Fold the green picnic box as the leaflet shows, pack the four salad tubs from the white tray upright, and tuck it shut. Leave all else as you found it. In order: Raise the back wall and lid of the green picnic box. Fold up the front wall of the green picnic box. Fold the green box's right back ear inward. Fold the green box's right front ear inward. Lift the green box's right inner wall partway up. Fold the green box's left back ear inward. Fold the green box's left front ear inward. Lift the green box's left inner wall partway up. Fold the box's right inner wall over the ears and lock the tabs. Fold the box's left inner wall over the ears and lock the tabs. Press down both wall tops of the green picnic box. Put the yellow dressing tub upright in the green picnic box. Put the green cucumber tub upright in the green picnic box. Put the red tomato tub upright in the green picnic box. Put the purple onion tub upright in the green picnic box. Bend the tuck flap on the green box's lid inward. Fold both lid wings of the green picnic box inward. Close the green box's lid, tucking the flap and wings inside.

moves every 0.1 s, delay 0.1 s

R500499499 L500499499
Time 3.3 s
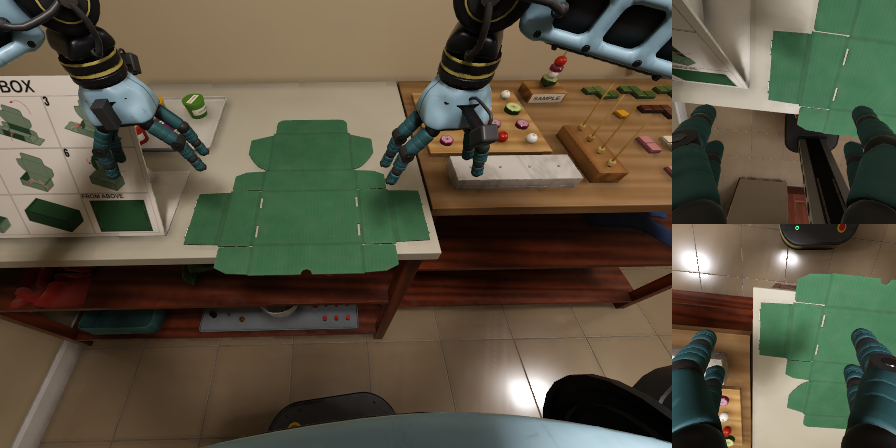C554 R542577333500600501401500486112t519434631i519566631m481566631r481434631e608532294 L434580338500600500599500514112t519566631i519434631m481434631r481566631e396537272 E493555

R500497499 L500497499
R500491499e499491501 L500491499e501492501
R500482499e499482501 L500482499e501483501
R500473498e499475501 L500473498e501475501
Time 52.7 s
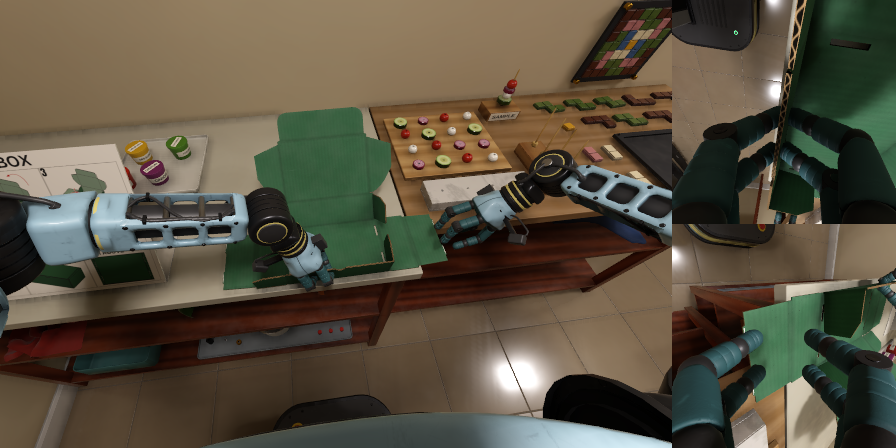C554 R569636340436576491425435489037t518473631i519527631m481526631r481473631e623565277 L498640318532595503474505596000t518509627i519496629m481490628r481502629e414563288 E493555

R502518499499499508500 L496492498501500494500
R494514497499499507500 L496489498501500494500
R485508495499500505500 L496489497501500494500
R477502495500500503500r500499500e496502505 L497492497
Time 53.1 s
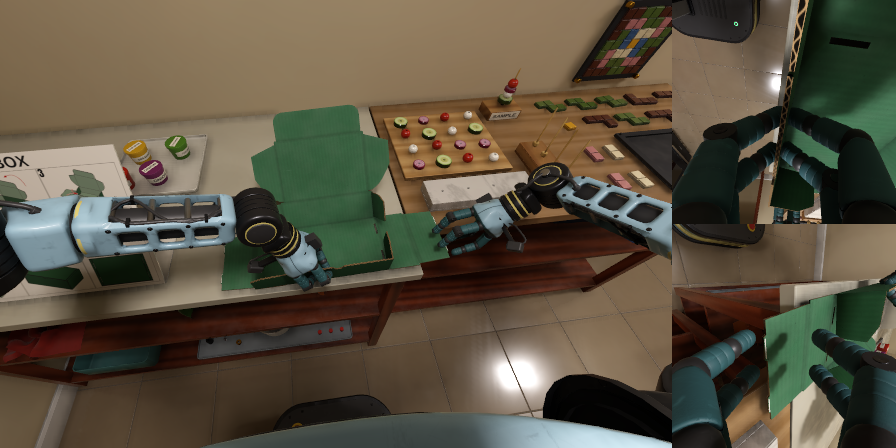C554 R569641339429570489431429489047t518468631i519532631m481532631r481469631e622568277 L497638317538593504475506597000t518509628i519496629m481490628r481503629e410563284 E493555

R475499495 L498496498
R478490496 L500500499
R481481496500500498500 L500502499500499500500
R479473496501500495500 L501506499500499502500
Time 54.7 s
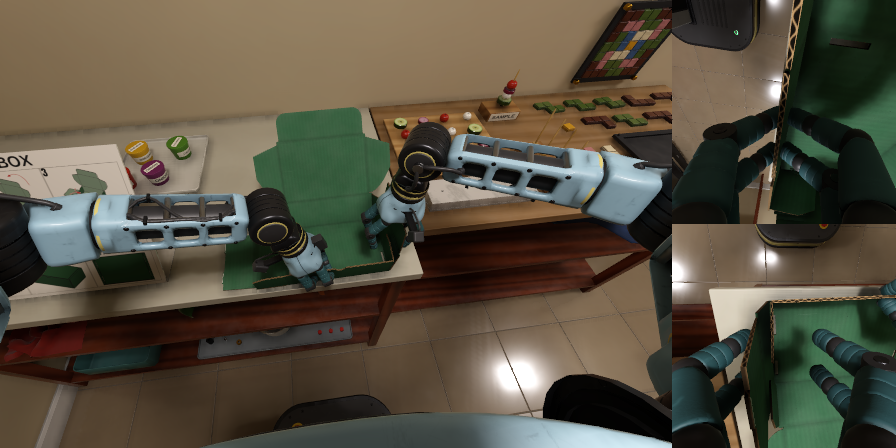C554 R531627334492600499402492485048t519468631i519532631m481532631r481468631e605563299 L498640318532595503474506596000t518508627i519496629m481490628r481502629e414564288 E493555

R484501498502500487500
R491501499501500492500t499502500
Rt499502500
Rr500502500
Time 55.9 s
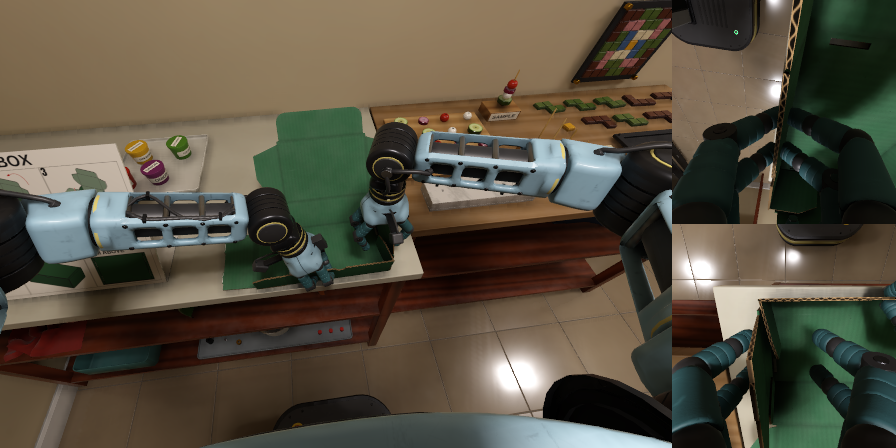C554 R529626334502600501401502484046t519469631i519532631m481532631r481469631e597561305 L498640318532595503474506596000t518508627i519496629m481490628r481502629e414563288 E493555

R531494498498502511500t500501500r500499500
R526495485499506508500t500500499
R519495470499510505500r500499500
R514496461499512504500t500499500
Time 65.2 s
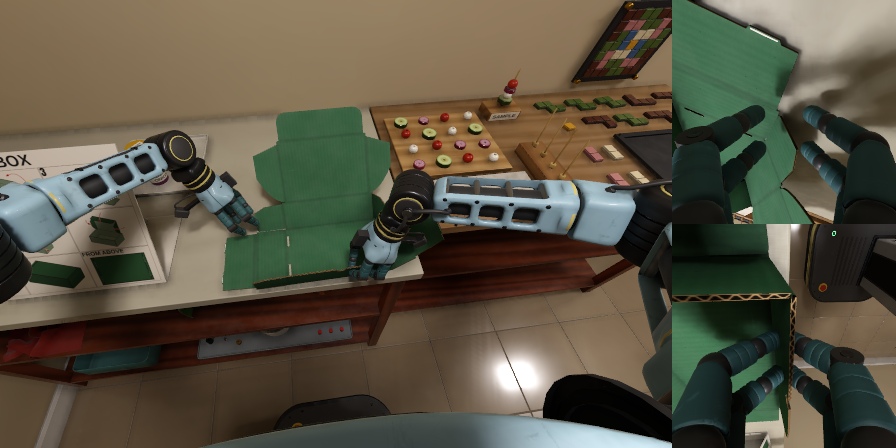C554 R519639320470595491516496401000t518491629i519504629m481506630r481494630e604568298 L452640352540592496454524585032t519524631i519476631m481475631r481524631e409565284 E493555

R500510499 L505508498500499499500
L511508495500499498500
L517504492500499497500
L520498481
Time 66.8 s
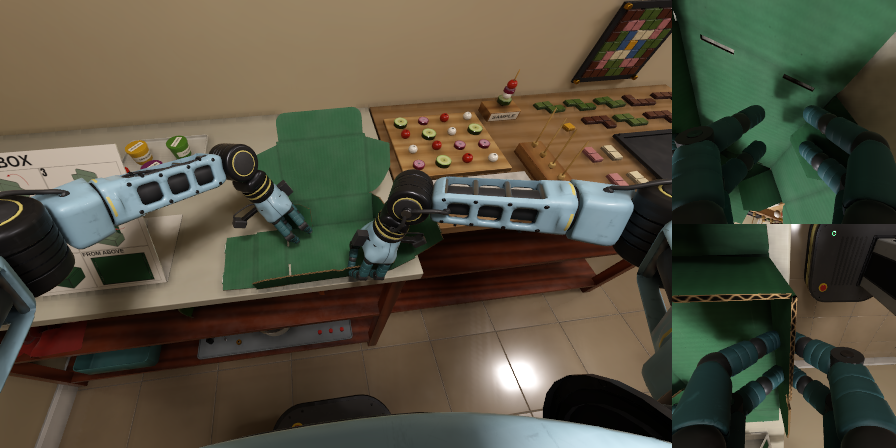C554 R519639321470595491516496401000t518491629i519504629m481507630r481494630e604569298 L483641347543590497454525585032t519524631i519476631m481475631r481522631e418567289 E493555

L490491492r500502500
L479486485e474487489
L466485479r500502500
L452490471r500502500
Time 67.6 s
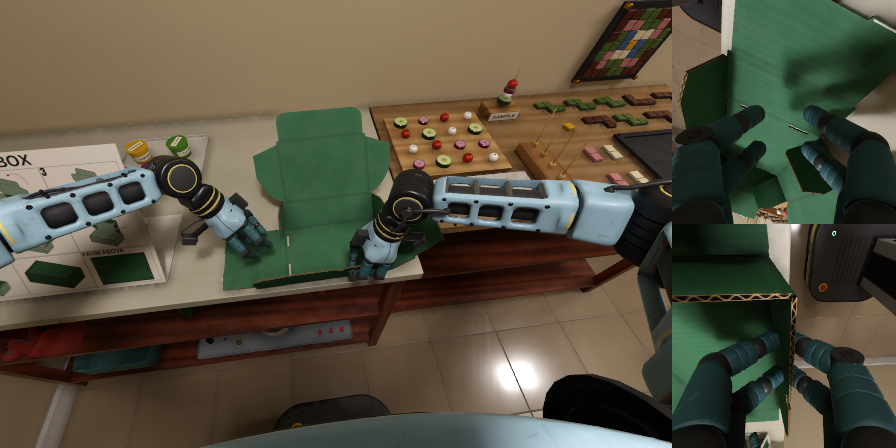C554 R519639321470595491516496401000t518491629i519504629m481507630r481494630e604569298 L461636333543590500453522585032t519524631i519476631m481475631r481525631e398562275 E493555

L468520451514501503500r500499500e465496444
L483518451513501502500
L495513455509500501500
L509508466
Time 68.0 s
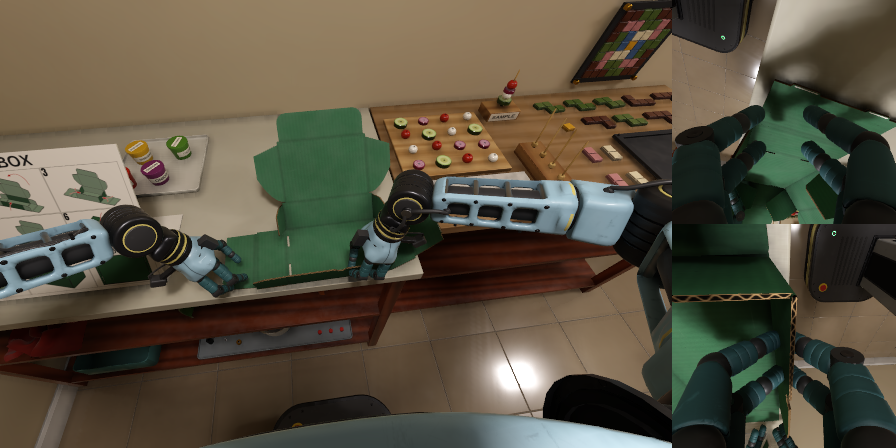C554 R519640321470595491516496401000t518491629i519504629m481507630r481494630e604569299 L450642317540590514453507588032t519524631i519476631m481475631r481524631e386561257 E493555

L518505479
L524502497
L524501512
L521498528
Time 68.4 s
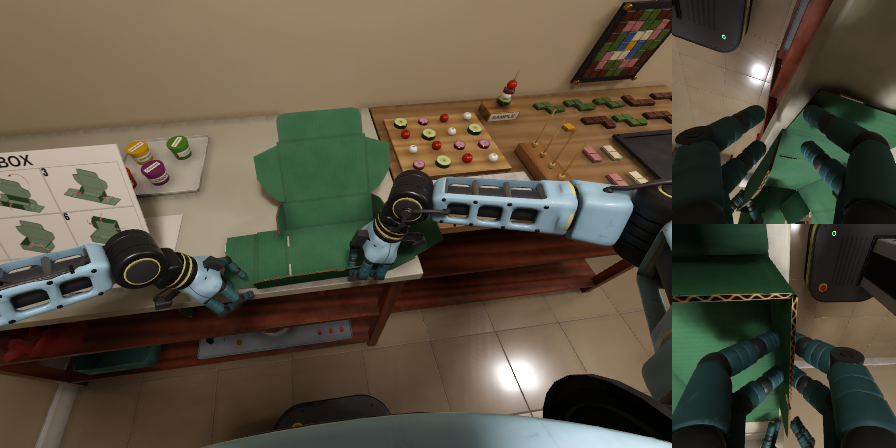C554 R519640321470595491516496401000t518491629i519504629m481507630r481494630e604569299 L456644311540590516453505588032t519524631i519476631m481475631r481524631e384561253 E493555

L518496539
L523494542500501500500e522502538
L532494539500503500500e526501540
L539496529499507500500
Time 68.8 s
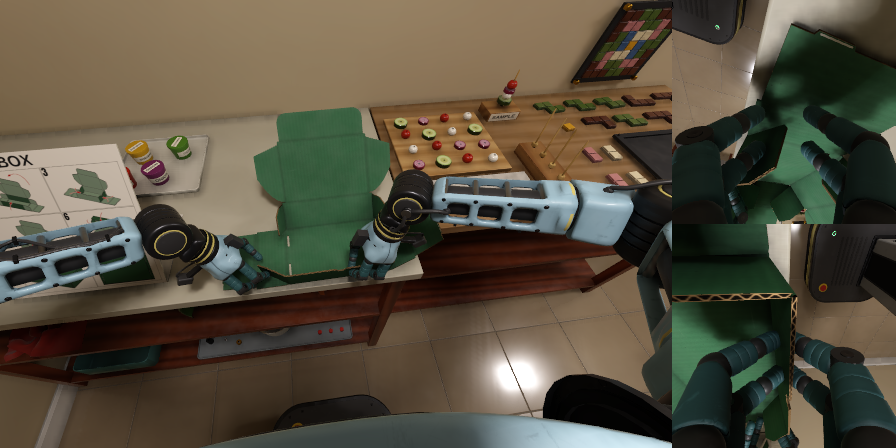C554 R519639321470595491516496401000t518491629i519504629m481507630r481494630e604569299 L463643323540590515454506588032t519524631i519476631m481475631r481524631e389563264 E493555

L543498519498512500500m500501501
L542500508498516500500
L538502500498517500500
L529502496498514500500
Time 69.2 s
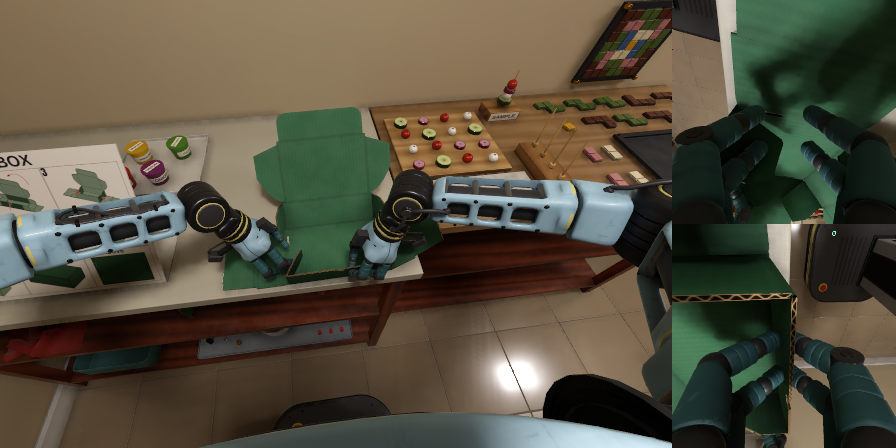C554 R519639321470595491516496401000t518491629i519504629m481507630r481494630e604569298 L477642328542591507467508594032t519524631i519476631m481477631r481524631e399565276 E493555

L520503495498510499500
L511502496m500498500
hold
L498500500501499500500
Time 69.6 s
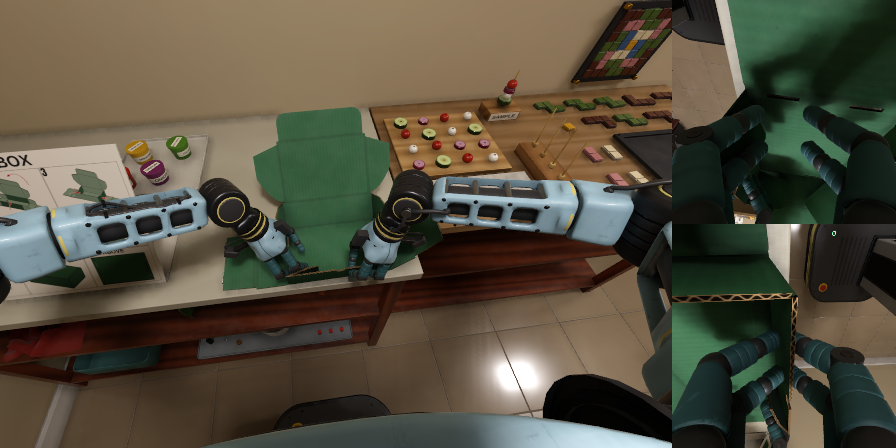C554 R519639321470595491516496401000t518491629i519504629m481507630r481494630e604569298 L483643327543590500478510597032t519524631i519476631m481477631r481524631e405567281 E493555

L493499503501496501500
L483498506502491501500m500498500
L473497508502486501500
L462496504503484500500e475489479
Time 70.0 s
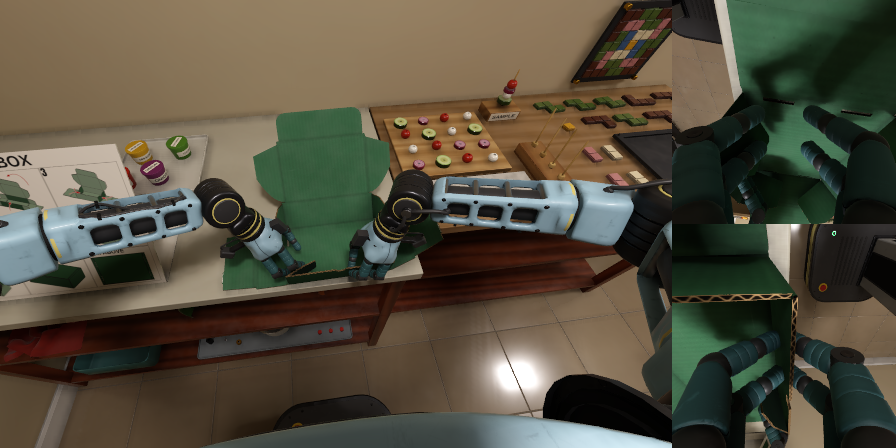C554 R519639321470595491516496401000t518491629i519504629m481507630r481494630e604569298 L480642328542591504472509596032t519524631i519476631m481476631r481524631e403566280 E493555

L454495498503485500500
L448494492502488500500
L446493489500490499500m500501500
L453494489495488497500
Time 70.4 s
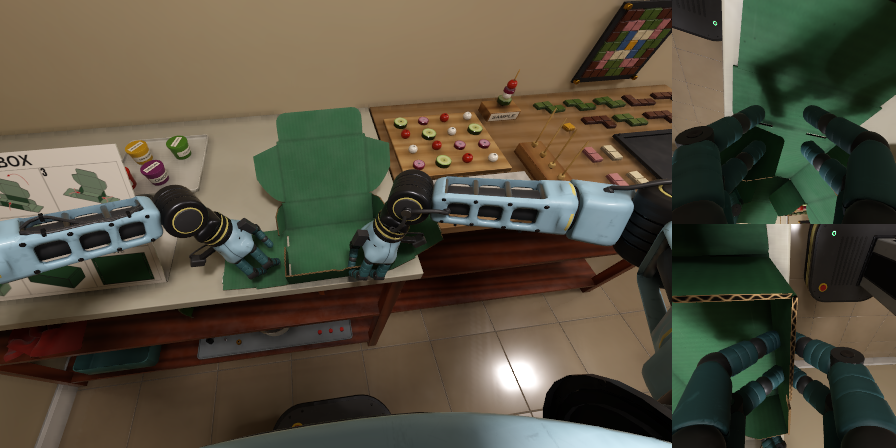C554 R519639321470595491516496401000t518491629i519504629m481507630r481494630e604569298 L464640327541590514456506590032t519524631i519476631m481475631r481524631e394563271 E493555

L464495491490483494500
L476496493483475491500
L483495495478468488500
L486495495475464486500
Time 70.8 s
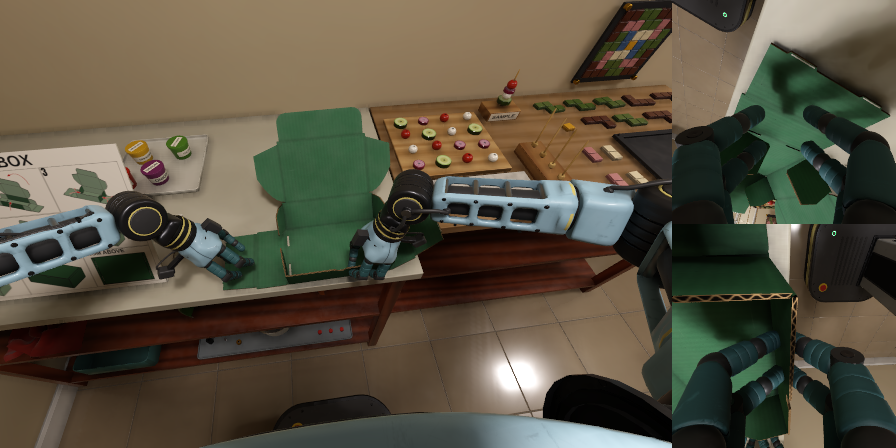C554 R519639321470595491516496401000t518491629i519504629m481507630r481494630e604569299 L453638324545589512438520576032t519524631i519476631m481476631r481524631e387561261 E493555

L486495495474462485500
L486496494473461485500e494499487
L486496495474462486500e494497487
L488496495476466487500e495497489
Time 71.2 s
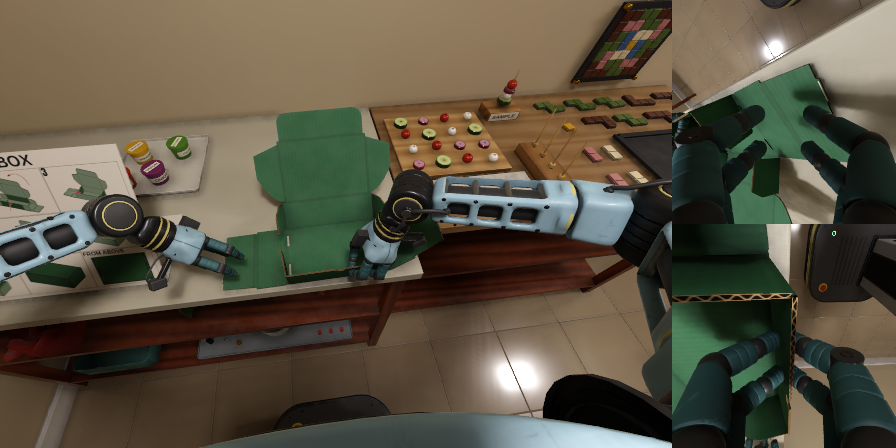C554 R519639321470595491516496401000t518491629i519504629m481507630r481494630e604569299 L448637322555583508420550532032t519524631i519476631m481476631r481524631e385562256 E493555

L489496496480471489500
L492497497485478491500
L495498498490485494500
hold
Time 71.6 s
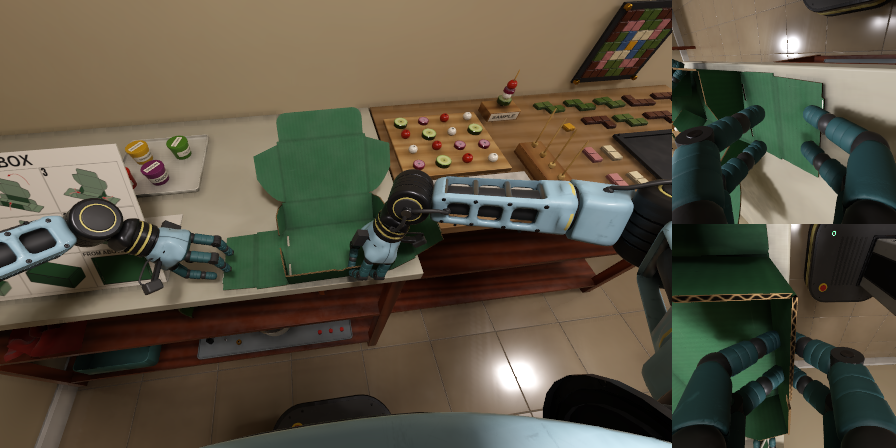C554 R519640321470595491516496401000t518491629i519504629m481507630r481494630e604569299 L445635321562577510423563493032t519524631i519476631m481476631r481524631e383561252 E493555

L499500499
hold
hold
hold
R501506499498501501500 L499505500500500498500t500508500i500492500m500492500r500508500
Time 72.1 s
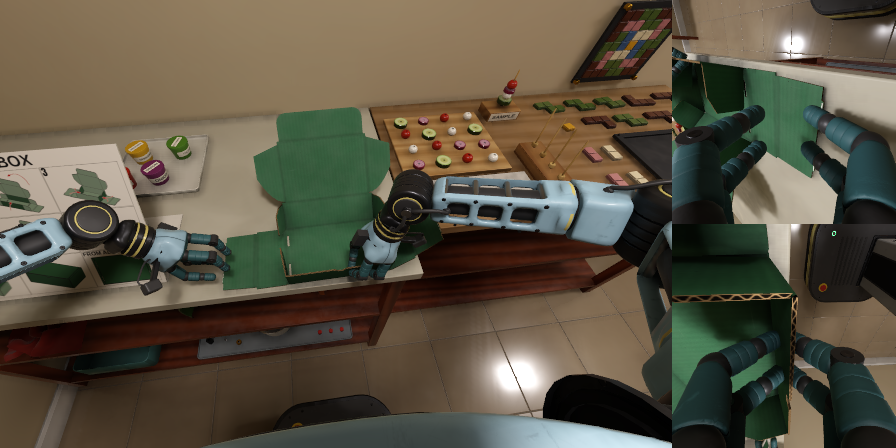C554 R519640321470595491516496401000t518491629i519504629m481507630r481494630e604569299 L444635320563577511424564488032t519524631i519476631m481476631r481524631e383561251 E493555

R502502499498501503500 L498510501500500496500
R503497500498501505500 L496516501501500493500
R504493500498500506500 L497518501502500492500
R505489499499500506500 L506514500502500493500
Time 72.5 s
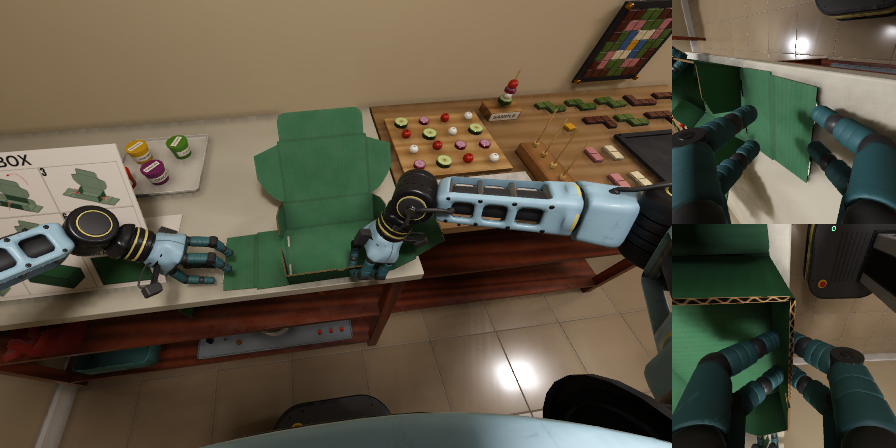C554 R520639320467594490516495401000t518491629i519504629m481507630r481494630e606568297 L443639320568573511428568488046t519531631i519469631m481469631r481531631e384562250 E493555

R504489499499500506500 L516508501501500495500
R503492498 L523503502
L525499503500500498500
R500500499 L522490502500500500500
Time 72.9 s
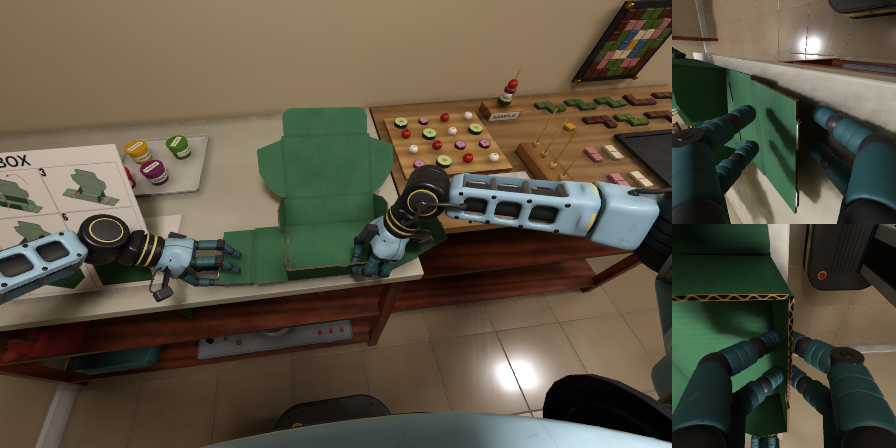C554 R520636320462592489516495401000t518491629i519504629m481506630r481494630e608568295 L448641321572569511432573489047t519532631i519468631m481468631r481532631e385566252 E493555

R500502499 L518481502500500501500
R499506499500500498500 L520473502500500505500e500485508
R498510498501500496500 L527470503499500509500e503482515
R497514498501500494500 L534473504498501514500e508479525
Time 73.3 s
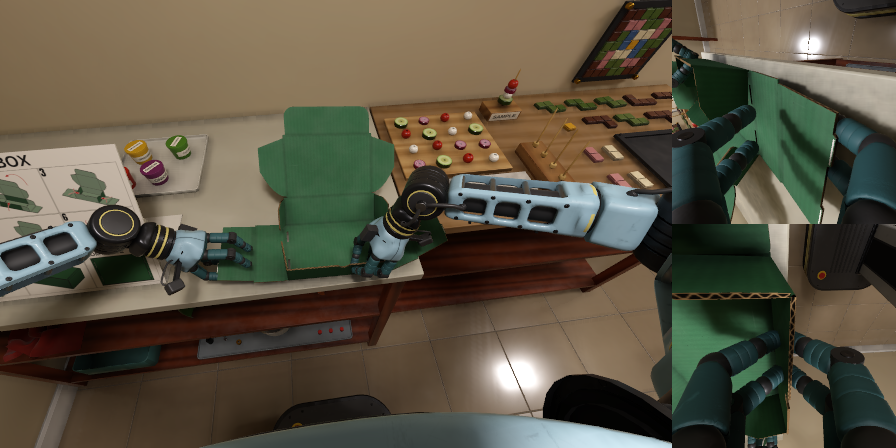C554 R520637320463592489516495401000t518491629i519504629m481506630r481494630e608568295 L455635322570571511430571489047t519532631i519468631m481468631r481532631e385564254 E493555

R497515498501500493500 L538479505497500519500e515478535
R498513499 L538485505497500523500
R500510499500500496500r500533475 L537489505496500526500
R500510499 L536492505496500527500
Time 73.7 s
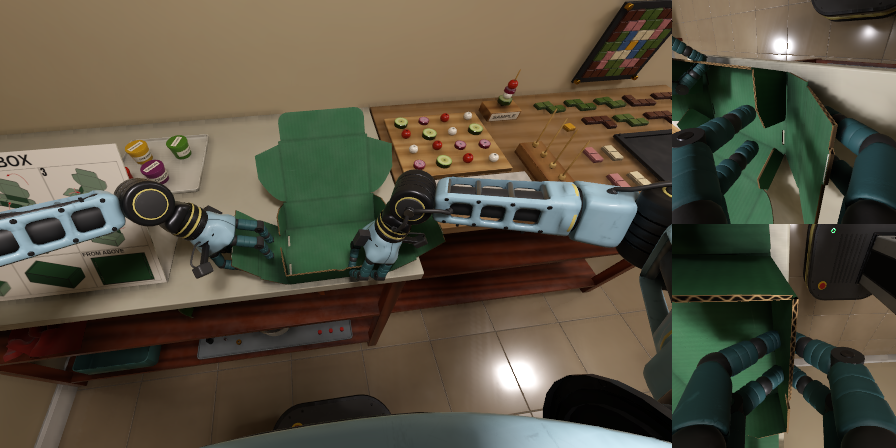C554 R519639320469595490516495401000t518492629i519504629m481507630r481494630e605569298 L467629324553585508416553487048t519533631i519468631m481468631r481533631e389557264 E493555

L534494506496500528500
L533496506497500528500r500498500
L532497506497500528500e560479545
L531499505497500526500t500498500
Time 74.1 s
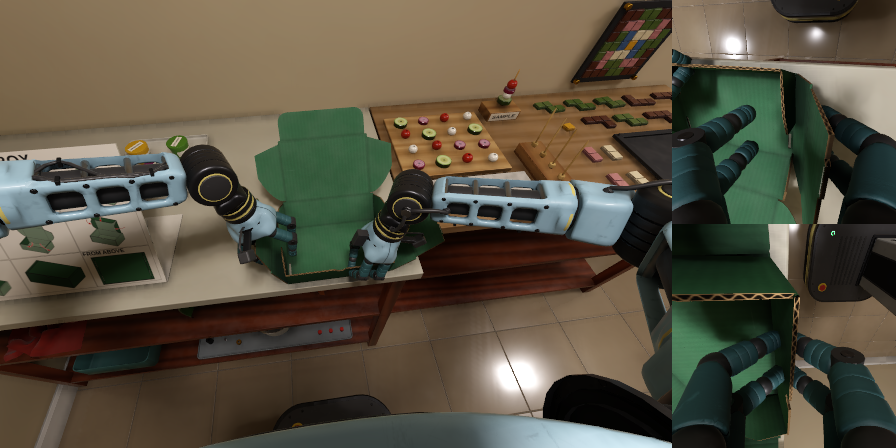C554 R519639321470595491516495401000t518492629i519504629m481507630r481494629e604569299 L477627326523597503404523485048t519533631i519468631m481468631r481533631e403549281 E493555

L528501505497500523500
L523501504497500518500
L517501503498500513500t499499500
L510501501
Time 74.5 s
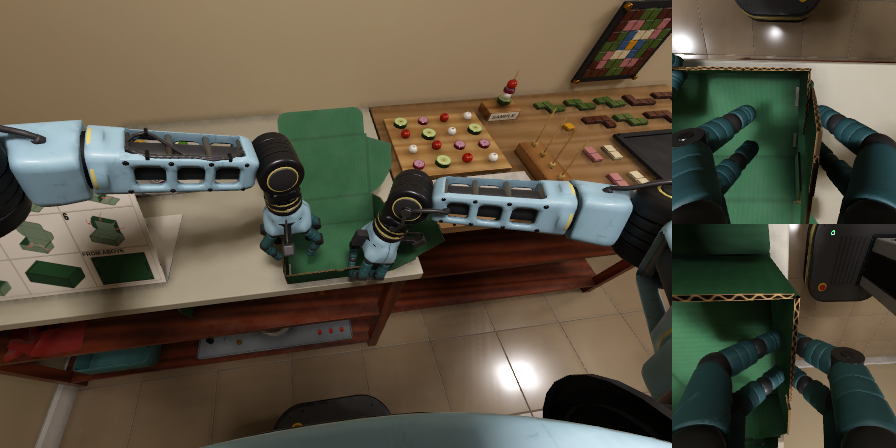C554 R519639321470595491516495401000t518492629i519504629m481507630r481494629e604569299 L485627327497600499401497485048t519532631i519468631m481468631r481532631e422545293 E493555

L505501500500500503500r500498500
Lt500498500
L501500500t500497500
Lr500497500
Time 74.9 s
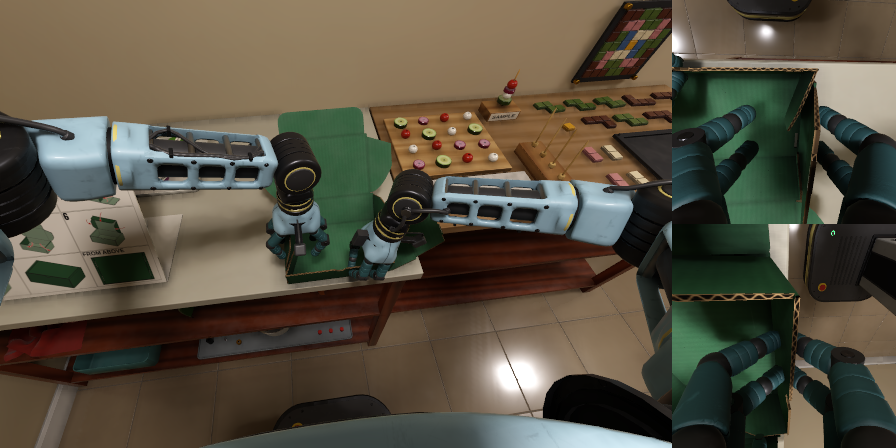C554 R519639321470595491516495401000t518492629i519504629m481507630r481494629e604569299 L487627328493600499401493485049t518533631i519468631m481468631r481533631e428545295 E493555

hold
Lr500496500
Lt501497500
hold
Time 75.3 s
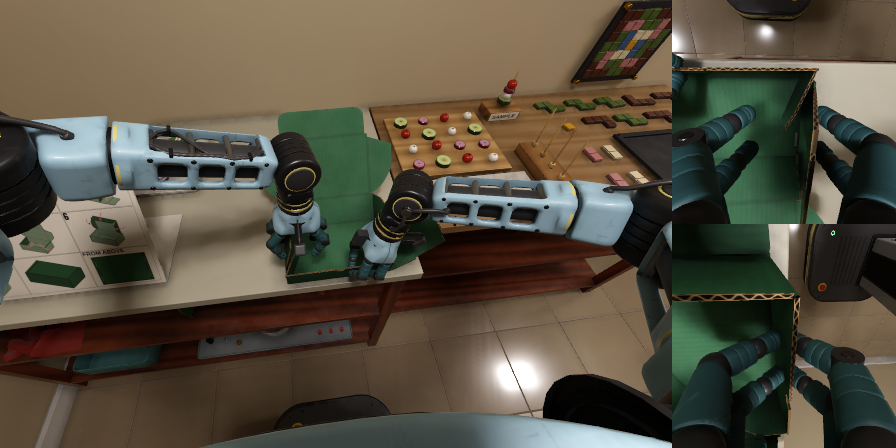C554 R519639321470595491516495401000t518492629i519504629m481507630r481494629e604569299 L487627328493600499401493485048t518533631i519468631m481468631r481533632e428545295 E493555

hold
Lt500497499r500497499
hold
Lr500497499
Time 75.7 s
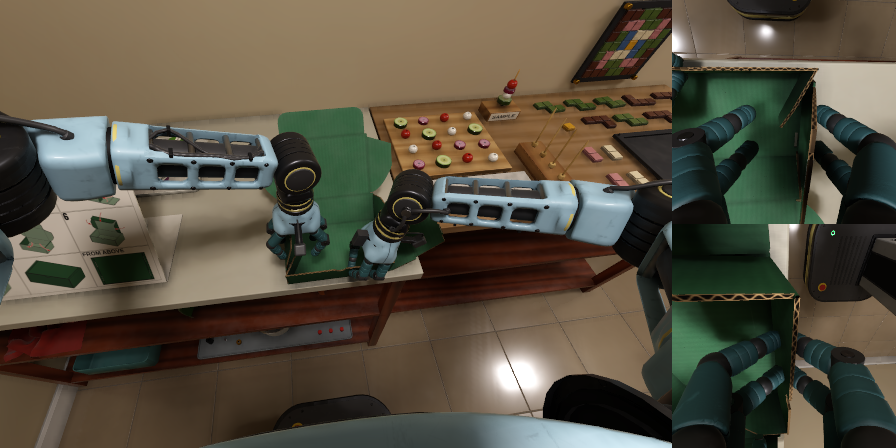C554 R519639321470595491516495401000t518492629i519504629m481507630r481494629e604569298 L487627328493600499401493485048t519532631i519468631m481468631r481532631e428545295 E493555

hold
hold
hold
L497499500500500498500
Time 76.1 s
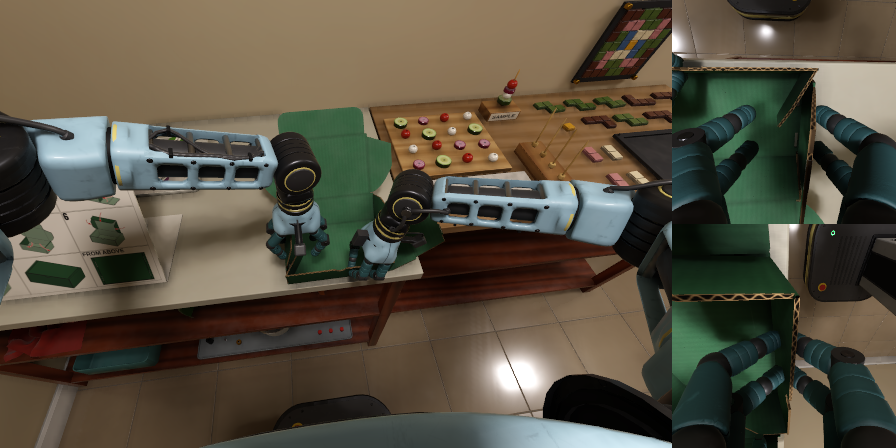C554 R519639321470595491516495401000t518492629i519504629m481507630r481494629e604569298 L487627328493600499401493485047t519532631i519468631m481468631r481532631e428545295 E493555

L492497499500500495500
L482494498501500491500
L474491497501500488500
L472485496501501488500t500499500r500501500e454494477
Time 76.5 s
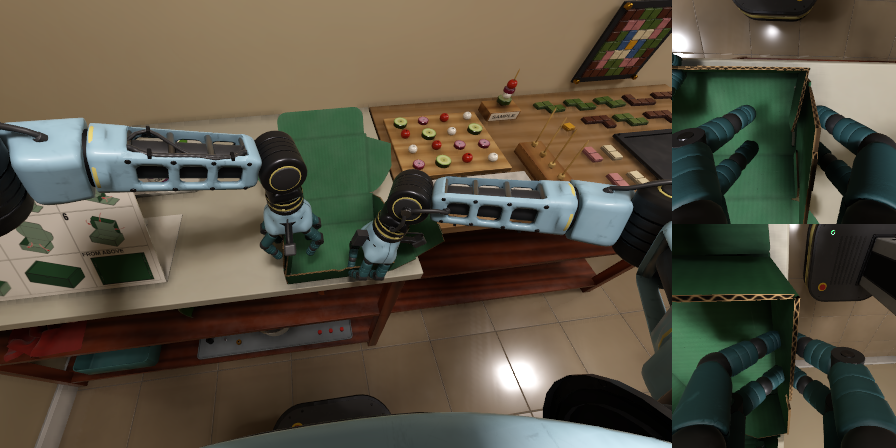C554 R519639321470595491516495401000t518492629i519504629m481507630r481494629e604569298 L483626327499600500401499485046t519530631i519468631m481468631r481530631e423545293 E493555

L474479496501500490500e462491478
L479470497
L484465499500500497500t500501500
L489468502
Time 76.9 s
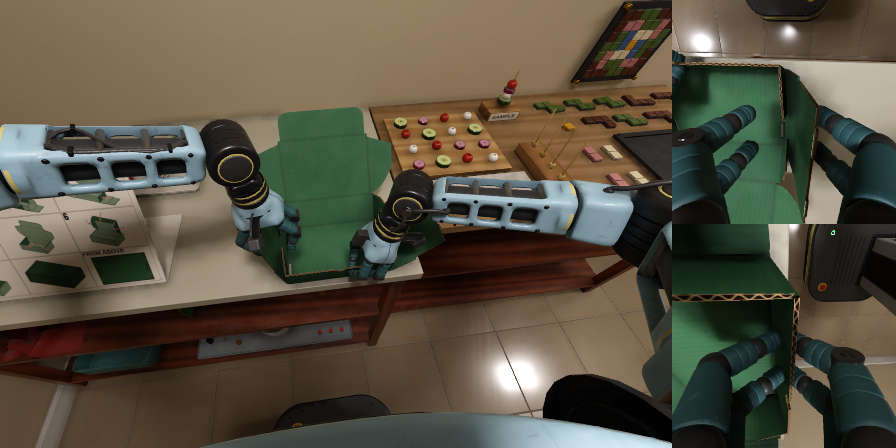C554 R519639321470595491516495401000t518492629i519504629m481507630r481494629e604569298 L475618326510599502402510485046t519530631i519468631m481468631r481531631e409542286 E493555

L492478507
L495493517499500501500t500501500
L496505528499500502500
L497515538499500503500
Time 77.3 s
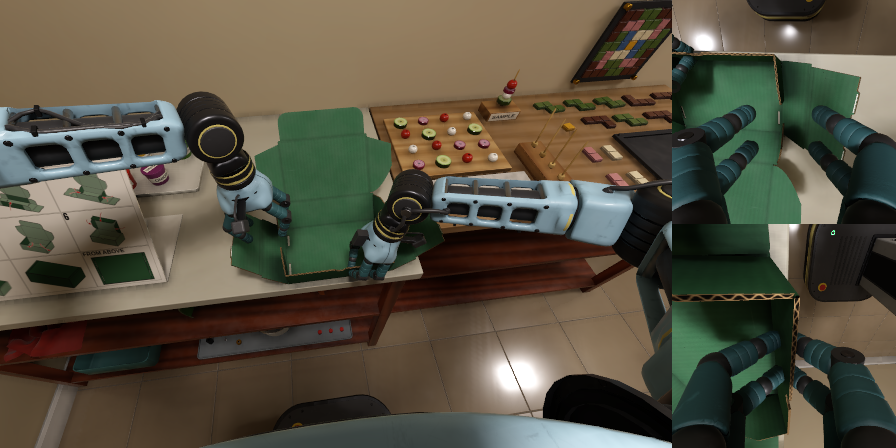C554 R519639321470595491516495401000t518492629i519504629m481507630r481494629e604569299 L472612329510599502402510485047t519531631i519468631m481468631r481531631e407540284 E493555

L497521543e526511518
L498527537500500502500
L500530527
L500528515
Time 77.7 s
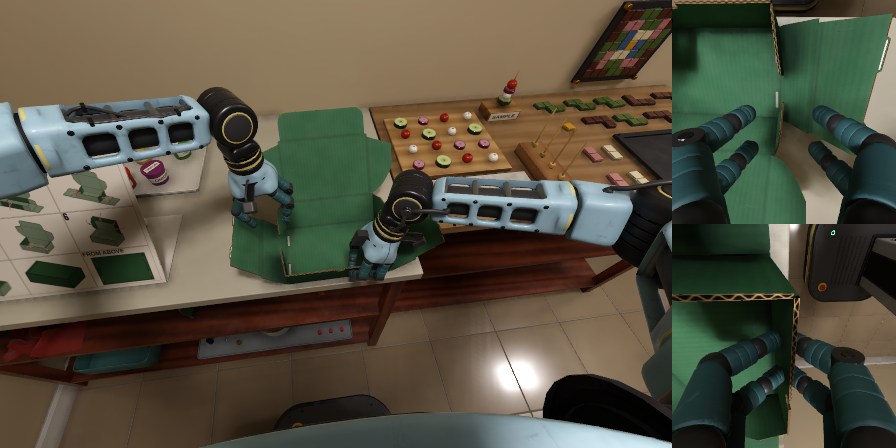C554 R519640321470595491516495401000t518492629i519504629m481507630r481494629e604569298 L471619342508600500401508485047t519532631i519468631m481468631r481531631e414543289 E493555

L501523507
L500514502
hold
hold
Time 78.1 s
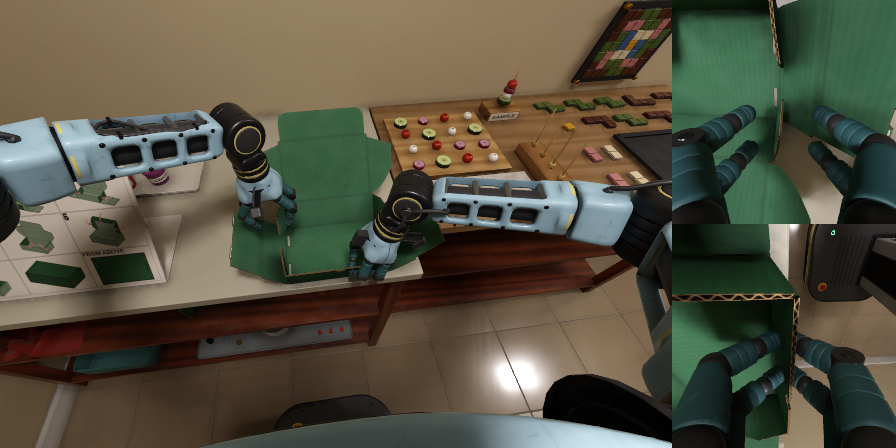C554 R519640321470595491516495401000t518492629i519504629m481507630r481494629e604569298 L471626344507600500401507485047t519532631i519468631m481468631r481531631e417548291 E493555

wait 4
L500501501
hold
hold
hold
R500510500497501499500 L502504501t500496500i500504500m500504500r500497500
R500510502494500499500 L504509502t500494499i500509499m500510498r500491499
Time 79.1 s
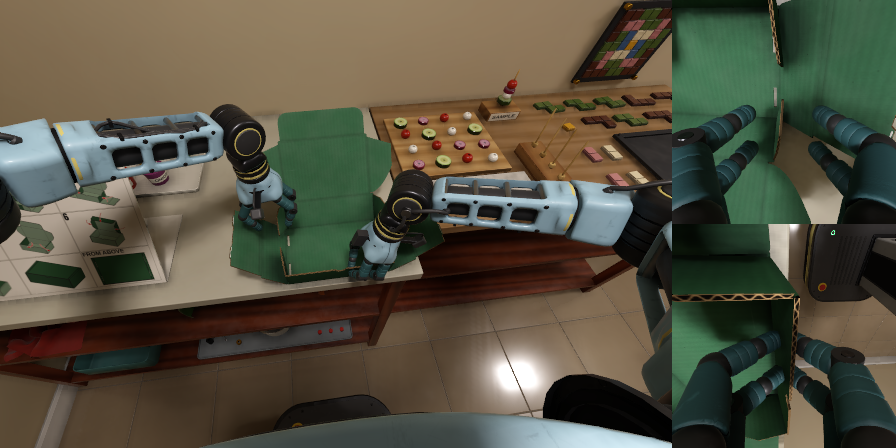C554 R519640321470595490516495401000t518492629i519504629m481507630r481494629e604569298 L471626344507600501401507485047t519532631i519468631m481468631r481531631e417548291 E493555

R500509502493500499500 L504517502t500497500i500503500m500504500r500497500
R500509503493500499500 L504522501t500493499i500511498m500511498r500489498
L502522501t500501501i500499501m500498501r500502501
L502518500i500498501
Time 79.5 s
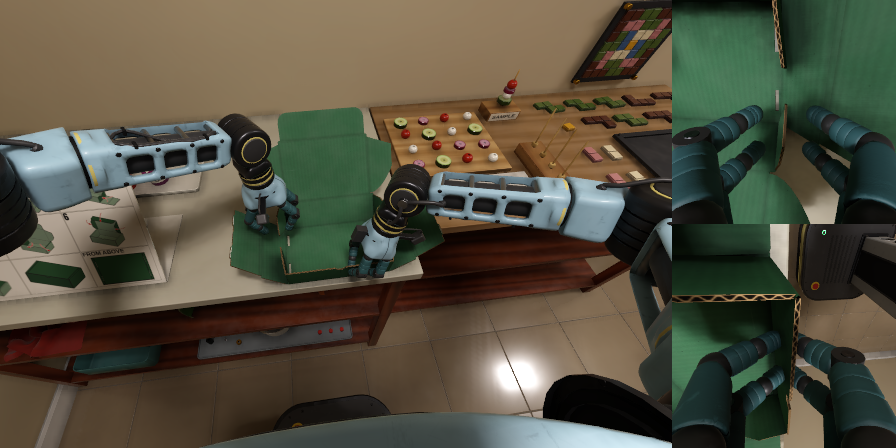C554 R519639321471594484516489402000t518492629i519504629m481507630r481494629e602569299 L473632345507600501401507485032t519525630i519476630m481477630r481523630e419551292 E493555

L501511500t500503501r500505501
hold
hold
hold
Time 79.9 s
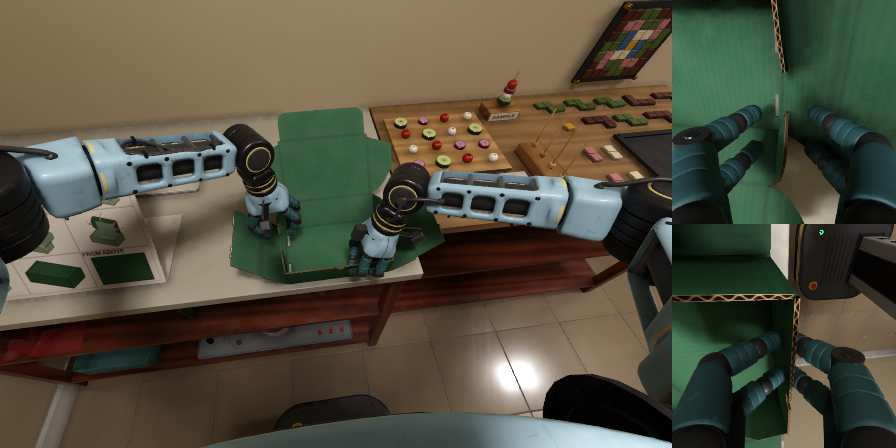C554 R519639321471594483516488402000t518492629i519504629m481507630r481494629e602569300 L473635345507600501401507485039t519528631i519473631m481473631r481528631e420553292 E493555

hold
Lm500508501r500493501
Lm500515497r500485497
Lm500515496r500485496
Lm500514496r500486496
Lm500514495r500486495
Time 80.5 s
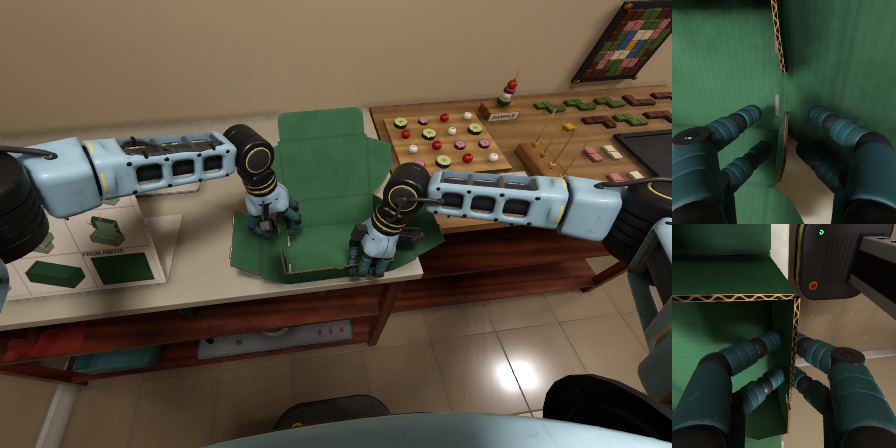C554 R519639321471594483516488402000t518492629i519504629m481507630r481494629e602569300 L473635345507600501401507485039t519528631i519473631m481484630r481517629e420553292 E493555

Lm500513494r500487494
Lm500513493r500487493
Lm500513493r500487493
Lm500513493r500487493
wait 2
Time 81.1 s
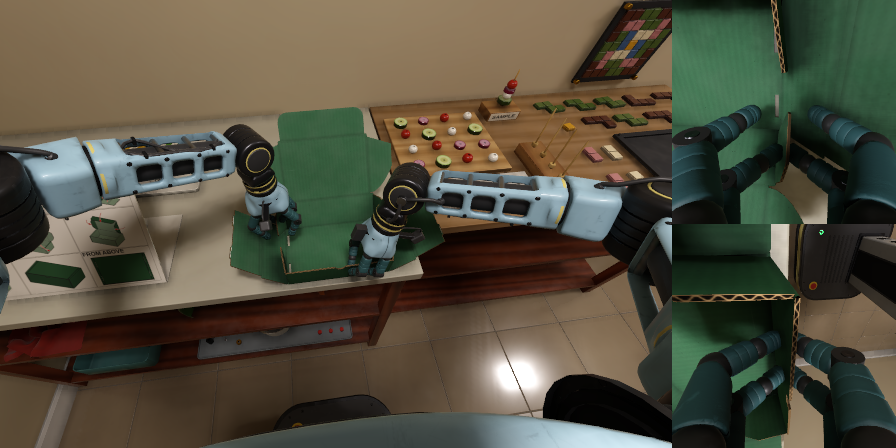C554 R519639321471594483516488402000t518492629i519504629m481507630r481494629e602569300 L473635345507600501401507485039t519528631i519473631m481493626r481507626e420553292 E493555

R500509499498500499500 L502501497
R500509500 L503502492
L505505488e499497500
R500509499498501499500 L507507485
L508509484
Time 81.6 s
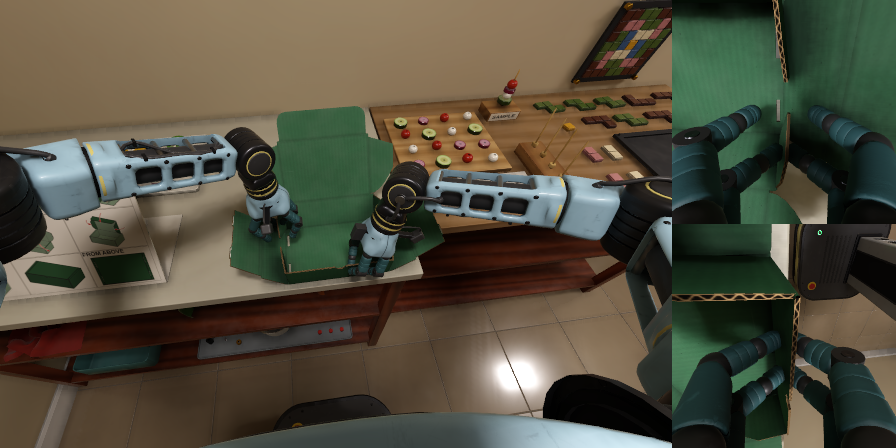C554 R519639321471594482516486402000t518492629i519504629m481507630r481494629e601569300 L474636343507600501401507485039t519528631i519473631m481493626r481507626e420553292 E493555

L508511485
R500510499499500500500 L507511487
L506510489
hold
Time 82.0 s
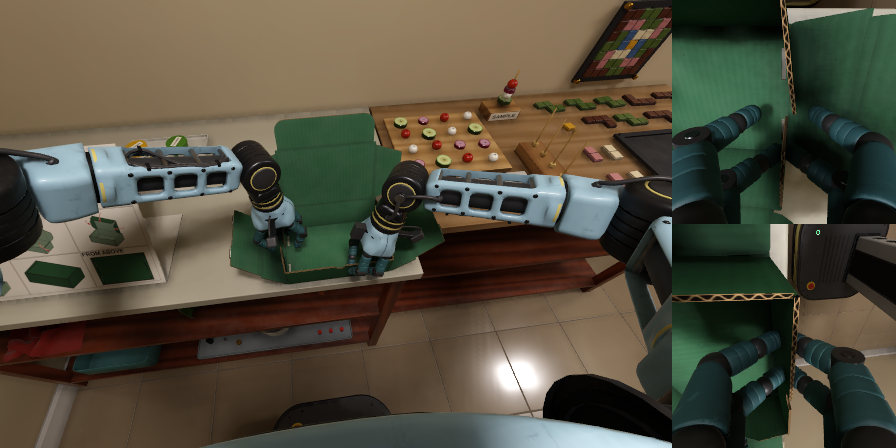C554 R519639321471594482515486402000t518492629i519504629m481507630r481495629e601569300 L477639338507600501401507485039t519528631i519473631m481493626r481507626e420553292 E493555

hold
hold
hold
Lt500491500i500508500
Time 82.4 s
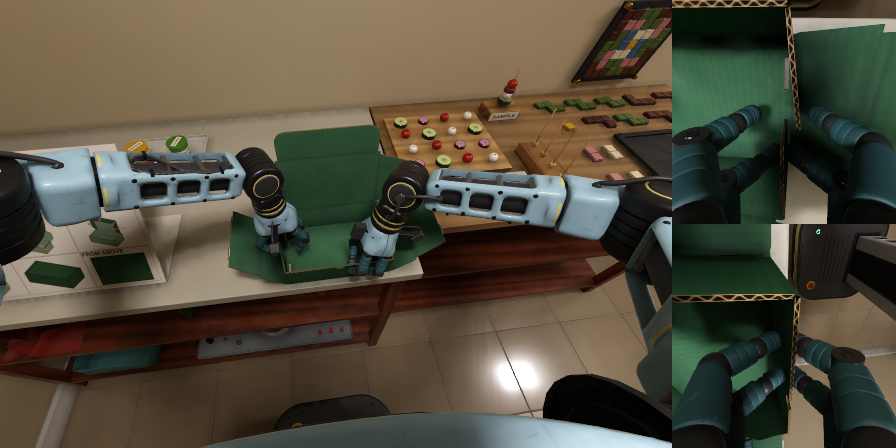C554 R519639321471594481515485402000t518492629i519504629m481507630r481495629e601569300 L478640336507600501401507485039t519528631i519473631m481493626r481507626e420554292 E493555

Lt500484499i500511499
Lt500481497i500515496
Lt500481495i500514495
Lt500482494i500514495
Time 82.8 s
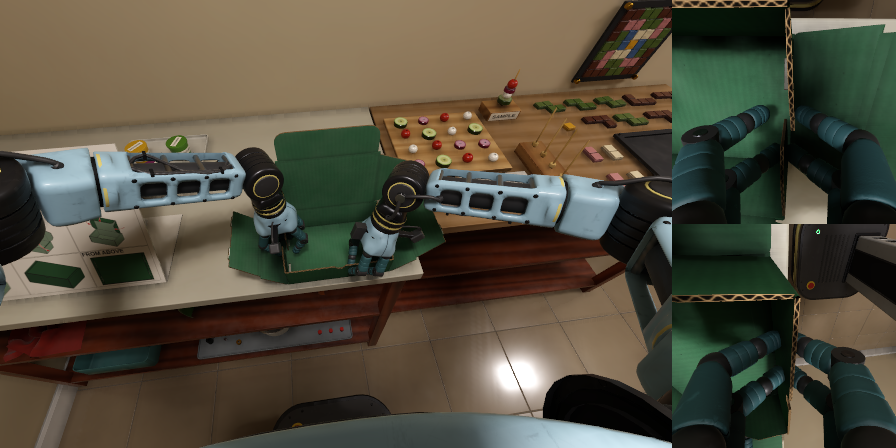C554 R519639321471594481515485402000t518492629i519504629m481507630r481495629e601569300 L478640336507600501401507485015t519514630i519482630m481493626r481507626e420554292 E493555

Lt500487495i500514494
Lt500485493i500513493
Lt500482490i500513493
hold
